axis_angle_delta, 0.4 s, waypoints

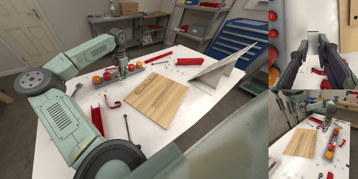R 692 -204 106, -1 0 -100, -98 -19 1, 21. Base. Head -29 48. Camera 225 -38 506, 59 -32 -74, -48 -88 0

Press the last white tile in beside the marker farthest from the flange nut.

position: 13.6 1.0 -0.7; rotation: 0.06 -0.08 -1.00 6.9; gripper: 0.0
head: 0.1 0.0
